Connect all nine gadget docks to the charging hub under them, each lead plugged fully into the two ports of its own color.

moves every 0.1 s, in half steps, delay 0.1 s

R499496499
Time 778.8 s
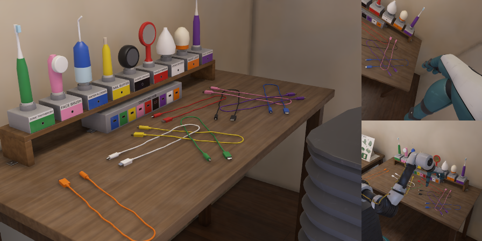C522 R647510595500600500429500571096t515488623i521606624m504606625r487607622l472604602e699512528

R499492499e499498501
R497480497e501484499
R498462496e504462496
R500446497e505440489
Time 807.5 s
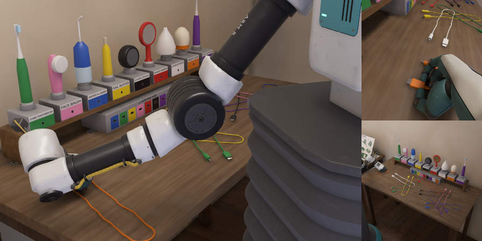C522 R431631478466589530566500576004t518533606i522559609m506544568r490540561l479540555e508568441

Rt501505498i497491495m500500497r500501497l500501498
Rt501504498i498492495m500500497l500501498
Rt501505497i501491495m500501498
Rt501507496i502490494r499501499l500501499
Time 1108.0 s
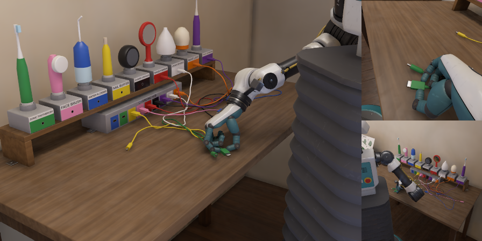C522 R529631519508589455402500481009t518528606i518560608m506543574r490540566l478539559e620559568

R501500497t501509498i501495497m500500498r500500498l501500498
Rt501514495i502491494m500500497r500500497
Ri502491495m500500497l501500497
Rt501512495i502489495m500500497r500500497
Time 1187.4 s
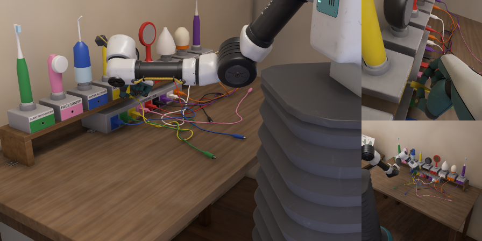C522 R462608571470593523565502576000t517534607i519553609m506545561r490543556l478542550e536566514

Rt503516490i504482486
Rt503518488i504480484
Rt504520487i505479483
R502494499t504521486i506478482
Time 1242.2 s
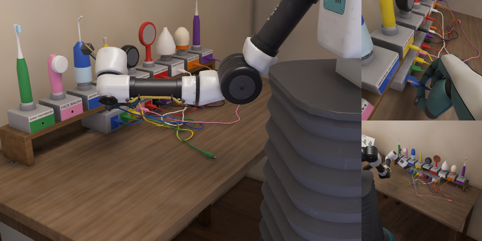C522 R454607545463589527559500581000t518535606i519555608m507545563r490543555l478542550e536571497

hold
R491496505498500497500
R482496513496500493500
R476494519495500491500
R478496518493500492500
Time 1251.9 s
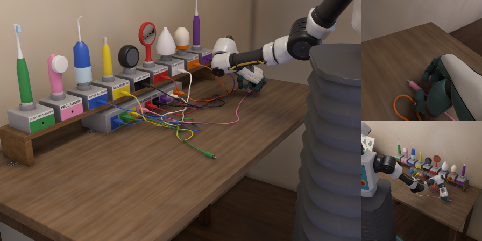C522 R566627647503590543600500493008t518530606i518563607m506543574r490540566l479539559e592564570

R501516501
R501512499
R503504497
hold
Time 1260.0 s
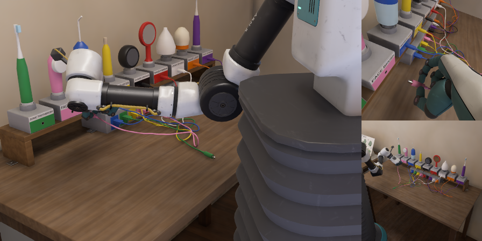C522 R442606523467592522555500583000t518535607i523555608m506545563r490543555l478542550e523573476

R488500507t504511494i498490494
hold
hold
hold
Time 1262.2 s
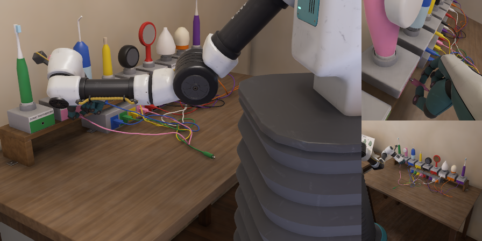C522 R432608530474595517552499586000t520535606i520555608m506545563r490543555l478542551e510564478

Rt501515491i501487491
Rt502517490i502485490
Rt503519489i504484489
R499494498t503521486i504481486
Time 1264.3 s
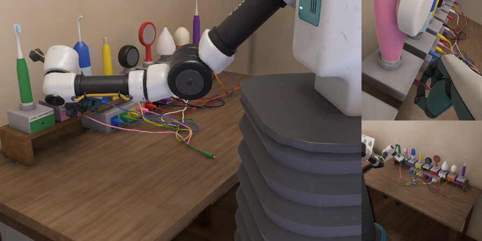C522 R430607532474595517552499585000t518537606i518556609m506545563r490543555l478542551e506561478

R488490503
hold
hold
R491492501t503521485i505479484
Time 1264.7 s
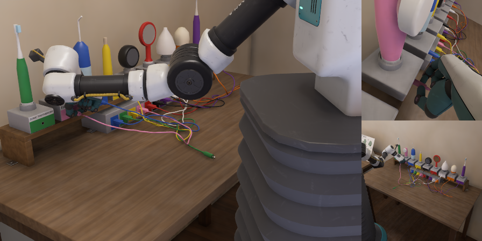C522 R430607532474595517552499585000t518537606i518556609m506545563r490543555l478542551e506561478

R494494501t501508496i502492496
R497494499t500499500i500501500
R501496497500500500500t500497500i499503500
R502498496t501495500i499505500
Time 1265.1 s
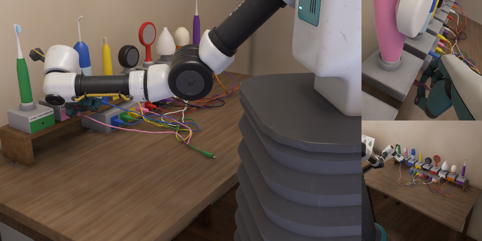C522 R430606532473595517552499586000t517536606i519557609m506545563r490543555l478542551e507562478

R508494493t500492500i499508499m500499505r500498504l501498503
R516478488t500494500m500499506l500499503
R525458483502498499500t500498500i500503499m500500506r500498507l501498505
R539442472502494499500t500501500i500499499m500500506r500499504l500499503
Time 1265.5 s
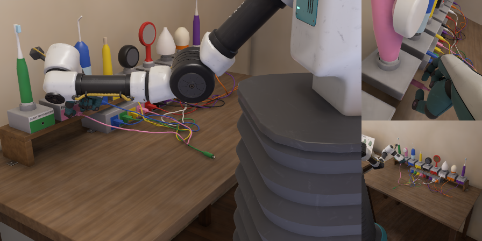C522 R432604531474595517552499586011t518529606i517565608m506544567r490542559l478541554e508563478

R554438461500488500500t500498500i500501499m500500506
R564456451499470503500i500502500r500500502l500500502
R568480446500452504500r500500502
R564502451502444503500r500500502
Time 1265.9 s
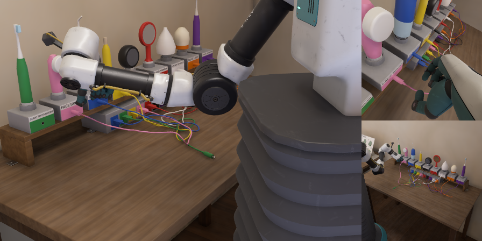C522 R442595522471595513539499592012t518527606i518566608m506544574r490541563l478540557e520571480

R553508460502442503500r500500502l500500502
R540512469500440504500
R532512476499440505500
R528512481498440504500r500499501l501500501
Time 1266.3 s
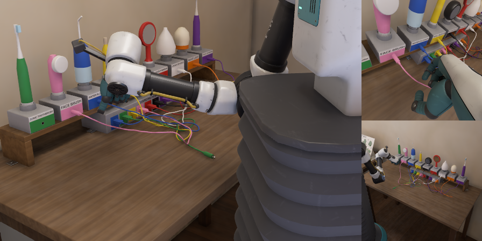C522 R452597514465593499493499600013t518527606i518567608m506544574r490541565l478540559e548578486

R523510484498440504500
R518512487499440505500
R516512488499440505500
R513512487498442504500
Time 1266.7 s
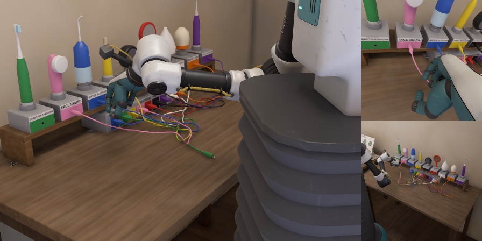C522 R457600511466592483453498588013t518527606i518567608m506544574r490540566l479540560e565571503

R513510487497442502500
R512512488495440503500
R513512490495440503500
R513512490495442503500
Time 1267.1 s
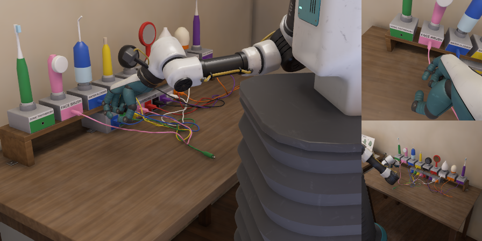C522 R460603508474591468421499561013t518527606i518567608m506544574r490540566l479540560e572553523

R510512489497442502500
R508512490497442502500
R508510490497446502500
R508510490496450500500
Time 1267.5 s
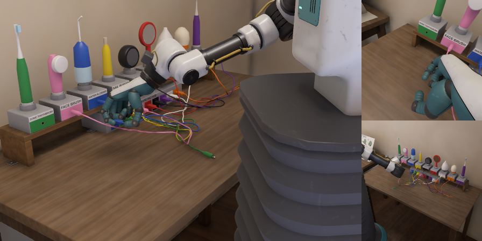C522 R463606506487590459405499530013t518527606i518567608m506544574r490540566l479540560e570541531

R507508491496456500500
R507506491497458499500
R511508491497456499500
R513508487497452499500
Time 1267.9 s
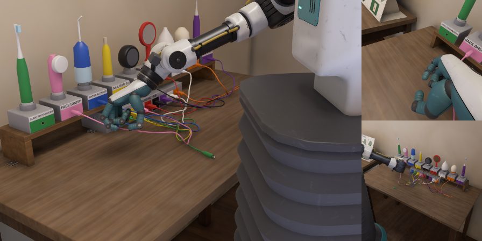C522 R465608504502589454400500495013t518527606i518567608m506544574r490540566l479540560e562534535

R517510485496448500500
R521510485495444499500
R530510487495440499500
R541510490496438498500
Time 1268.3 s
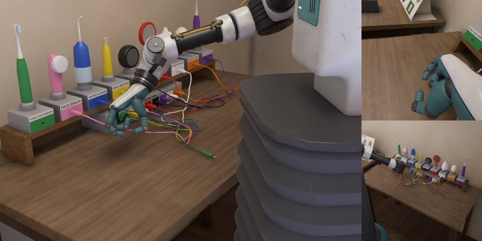C522 R470611502520587456409499459013t518527606i518567608m506544574r490540566l479540560e557541532

R551510496496440498500
R563510500496444498500
R563510505498450497500
R556508504498460497500
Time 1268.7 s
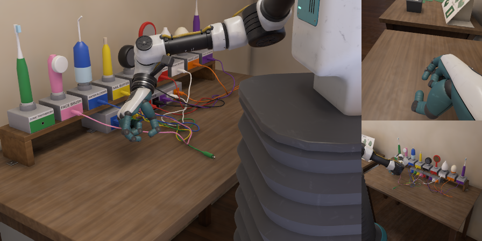C522 R481613503535586463429499430013t518527606i518567608m506544574r490540566l479540560e554545529

R536504502501474497500
R516500500
hold
R501496497500500500500
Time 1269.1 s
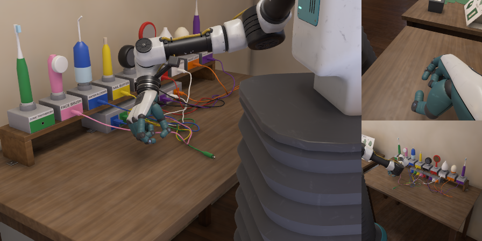C522 R487614503541586469441500419013t518527606i518567608m506544574r490540566l479540560e553547528

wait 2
B500500499
R499498498 B499500491
B497500474
B495501456
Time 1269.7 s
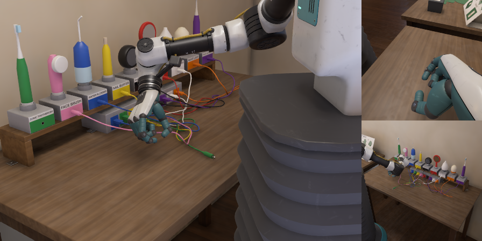C522 R489614505541586468439500421013t518527606i518567608m506544574r490540566l479540560e554547528

B493501445
B492501441
B493501447
B495501460
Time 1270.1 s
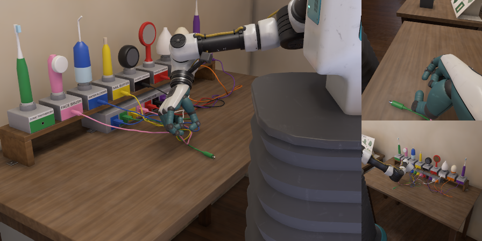C522 R508614516535586462427500432013t518527606i518567608m506544574r490540566l479540560e574547528

B498500478
hold
hold
hold
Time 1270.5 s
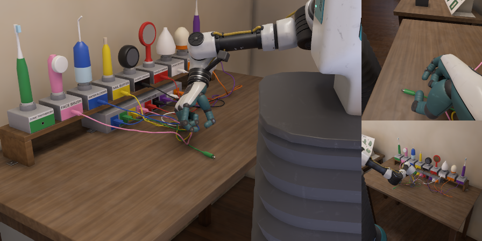C522 R514614519533586460423499436013t518527606i518567608m506544574r490540566l479540560e585547527

hold
hold
R499510496500496500500
R497524494500490500500
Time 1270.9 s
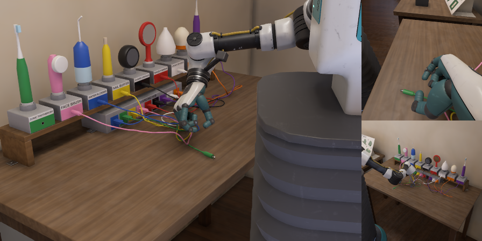C522 R514614519533586460423500436013t518527606i518567608m506544574r490540566l479540560e584547527

R496534493
R497532497
R500520497
hold
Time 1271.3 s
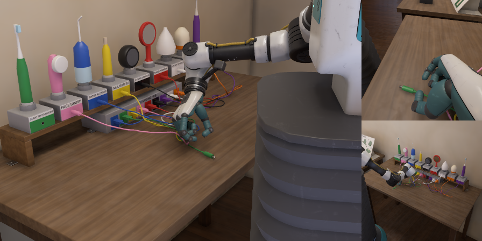C522 R514621519535586461426499433013t518527606i518567608m506544574r490540566l479540560e580554522

hold
hold
hold
R510510487507498504500
R520524478511498509500
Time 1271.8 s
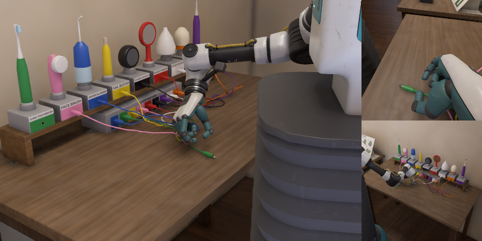C522 R514621518534586462426499433013t518527606i518567608m506544574r490540566l479540560e580555522

R524532476511498509500
R517530483508498506500
R507528490
R501522496501500501500
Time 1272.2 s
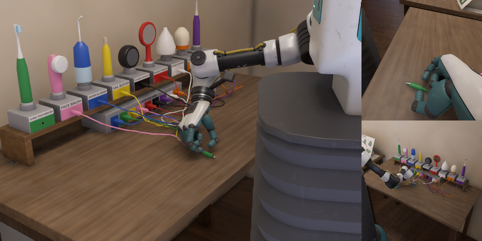C522 R518628515531590468427500431013t518527606i518567608m506544574r490540566l479540560e586555521

R499512499
hold
Rt499500500
Ri499500500
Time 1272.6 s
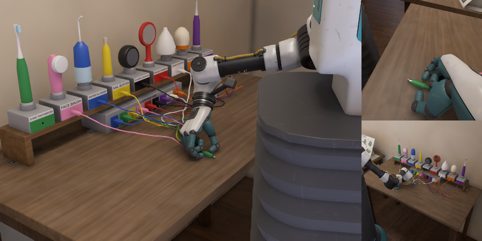C522 R518631515530590469427500431013t518527606i518566607m506544574r490540566l479540560e586557519

hold
Rt500505500i500495500
hold
hold
R500500497i501495500
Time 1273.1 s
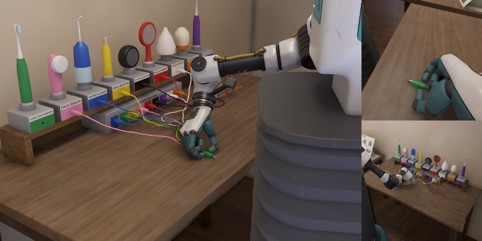C522 R518631515530590469427500431007t518531606i518562607m506544574r490540566l479540560e586557519

hold
Rt499498501i500496501
R500498497t499496501i500496501
Ri500496501
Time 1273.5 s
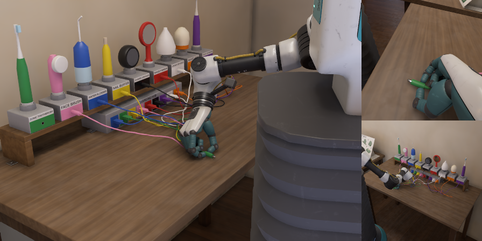C522 R518631515530590469427500431004t518532606i518558608m506544574r490540566l479540560e586557519

Ri501495500
R501500499t500499500i501495500
Ri501495499
Ri500499499
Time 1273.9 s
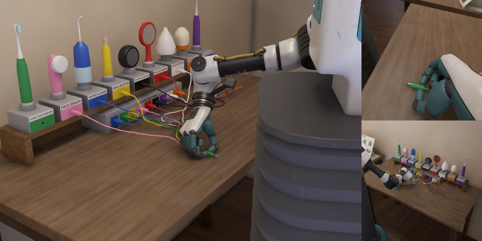C522 R518631515530590469427500431004t518529606i519553608m506544574r490540566l479540560e586557519

Rt500504499i500497498m500500499r500500499l500500499
Rt500508498i501494496m500500497r500500497l500500497
Rt501510497i502491495
Rt500509496m500500497r500500497
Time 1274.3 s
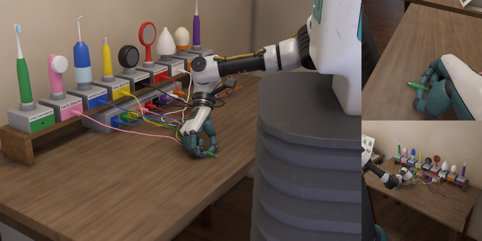C522 R518631515530590469427500431001t518532606i519553608m506544572r490540564l479540557e586557519

Rt500509495i502489494m500500497r500500497l501501498
Rm500500497l501501498
Rm500500497r500500497l501501498
Rt500509495i502488493m500500497r500500497l500500498
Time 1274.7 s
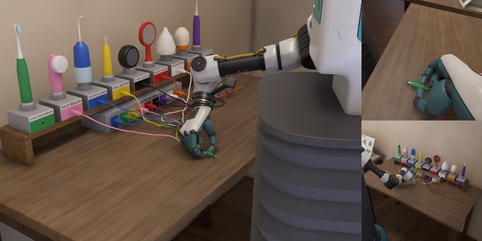C522 R518631515530590469427500431000t519533607i520553609m507544569r490540561l479540555e586557519

hold
R500496497t500511494i502486492m500500497r500501498l500500498
R500480497t501518489i504481486l500501498
R497460497500502500500t502521487i505478483m500501498r500501498
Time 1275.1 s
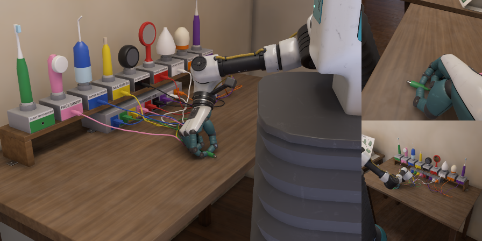C522 R518630515530590469427500431000t518533607i519553609m507544565r490540558l479541553e586557519

R482438496500514500500t501517489i504481486m500501498r500501498l500501498
R465432492500530500500t501513493i503485490m500501498
R451448489500544500500t501510494i503487491
R446470491499556499500t501511494i503486491r499501499
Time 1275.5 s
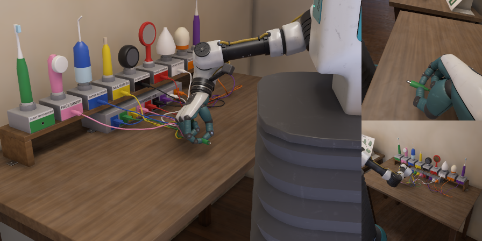C522 R512618514524590464416501445001t518534607i519553609m507545563r490541556l478542551e590546527

R456486495497560500500t501514492i504484489
R469490502500562500500t500511494i503486491r499502499
R481490510500562500500t501514492i504484489
R490490513500562500500t500511494i503486491
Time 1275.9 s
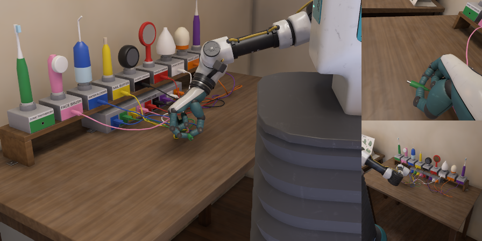C522 R504617513510590457402501479001t518534607i519553609m507545562r490543556l478542551e594542529

R496492513501556501500t501514492i504484489
R497492508500550503500t501516490i504482487
R497490508499546501500t502519488i505480484
R500490508500544500500t502521487i505478483
